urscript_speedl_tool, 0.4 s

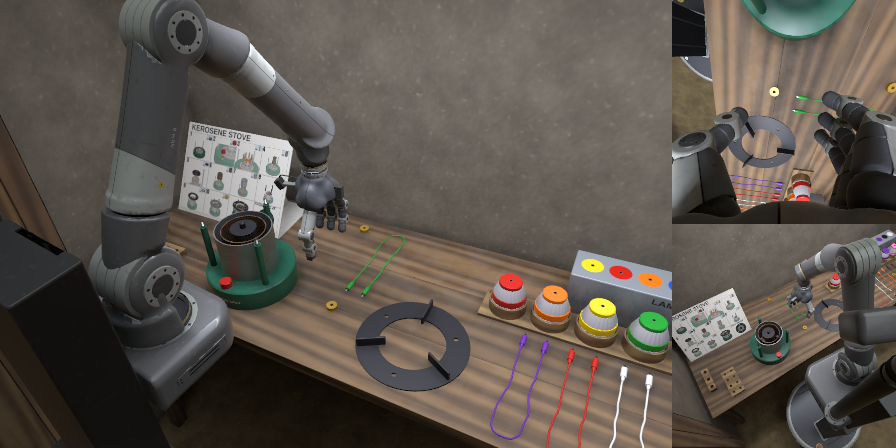R -96 754 1002, -1 100 -1, 38 2 93, 97, tips 0 -62 176, 30 58 178, 0 58 178, -30 59 178. Base. Camera 1764, -5 58 81, 100 8 0

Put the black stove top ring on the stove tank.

speedl(in_tool([-0.229, 0.019, 0.074, 0.04, 0.00, 0.09]), a=5)
rq_move(91)
set_thumb([0.000, 0.000, 0.000])
set_index([0.000, 0.000, 0.000])
set_middle([0.000, 0.000, 0.000])
set_ring([0.000, 0.000, 0.000])
set_base([0.000, 0.000, 0.000])
